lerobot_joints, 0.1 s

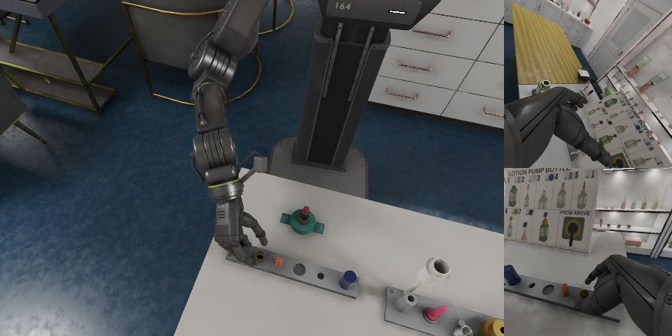R joints 34 27 -27 83 46 -52 43, 644 -152 40, 12 63 -77, 98 -19 0, 17, tips 13 19 104, 13 60 105, 5 36 62, -8 34 55, -18 33 50. L joints 145 61 -121 128 -119 69 -6, 534 215 406, 79 -53 -32, -42 -84 36, 81, tips 13 10 103, 18 -89 104, 3 -89 105, -11 -90 102, -24 -88 86. Torso joints 731. Base. Camera 882 -117 640, -57 -11 -81, -20 98 0
{"right_j1.pos": 33.6, "right_j2.pos": 27.1, "right_j3.pos": -26.5, "right_j4.pos": 83.2, "right_j5.pos": 46.0, "right_j6.pos": -52.0, "right_j7.pos": 43.4, "right_grip.pos": 21, "right_thumb_x.pos": 12.7, "right_thumb_y.pos": 18.9, "right_thumb_z.pos": 104.3, "right_index_x.pos": 12.7, "right_index_y.pos": 59.7, "right_index_z.pos": 104.9, "right_middle_x.pos": 5.3, "right_middle_y.pos": 36.4, "right_middle_z.pos": 62.2, "right_ring_x.pos": -8.2, "right_ring_y.pos": 34.2, "right_ring_z.pos": 55.2, "right_little_x.pos": -18.2, "right_little_y.pos": 32.7, "right_little_z.pos": 49.6, "left_j1.pos": 144.8, "left_j2.pos": 60.7, "left_j3.pos": -120.9, "left_j4.pos": 128.3, "left_j5.pos": -119.1, "left_j6.pos": 68.8, "left_j7.pos": -6.1, "left_grip.pos": 100, "left_thumb_x.pos": 12.7, "left_thumb_y.pos": 10.3, "left_thumb_z.pos": 103.3, "left_index_x.pos": 17.7, "left_index_y.pos": -89.0, "left_index_z.pos": 104.3, "left_middle_x.pos": 3.3, "left_middle_y.pos": -89.5, "left_middle_z.pos": 105.3, "left_ring_x.pos": -10.5, "left_ring_y.pos": -90.1, "left_ring_z.pos": 102.1, "left_little_x.pos": -23.6, "left_little_y.pos": -87.9, "left_little_z.pos": 85.7, "t1.pos": 731.3, "forward.pos": 0.0, "left.pos": 0.0, "turn_left.pos": 0.0}

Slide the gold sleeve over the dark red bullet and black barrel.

{"right_j1.pos": 33.2, "right_j2.pos": 26.5, "right_j3.pos": -26.8, "right_j4.pos": 81.2, "right_j5.pos": 46.0, "right_j6.pos": -50.0, "right_j7.pos": 42.1, "right_grip.pos": 16, "right_thumb_x.pos": 12.7, "right_thumb_y.pos": 22.9, "right_thumb_z.pos": 104.4, "right_index_x.pos": 12.7, "right_index_y.pos": 57.7, "right_index_z.pos": 104.9, "right_middle_x.pos": 5.3, "right_middle_y.pos": 36.5, "right_middle_z.pos": 62.4, "right_ring_x.pos": -8.3, "right_ring_y.pos": 34.0, "right_ring_z.pos": 54.5, "right_little_x.pos": -18.0, "right_little_y.pos": 32.7, "right_little_z.pos": 49.7, "left_j1.pos": 144.9, "left_j2.pos": 60.7, "left_j3.pos": -120.9, "left_j4.pos": 128.3, "left_j5.pos": -119.1, "left_j6.pos": 68.8, "left_j7.pos": -6.1, "left_grip.pos": 100, "left_thumb_x.pos": 12.7, "left_thumb_y.pos": 10.3, "left_thumb_z.pos": 103.3, "left_index_x.pos": 17.7, "left_index_y.pos": -89.0, "left_index_z.pos": 104.3, "left_middle_x.pos": 3.3, "left_middle_y.pos": -89.5, "left_middle_z.pos": 105.3, "left_ring_x.pos": -10.5, "left_ring_y.pos": -90.1, "left_ring_z.pos": 102.1, "left_little_x.pos": -23.6, "left_little_y.pos": -87.9, "left_little_z.pos": 85.7, "t1.pos": 731.3, "forward.pos": 0.0, "left.pos": 0.0, "turn_left.pos": 0.0}
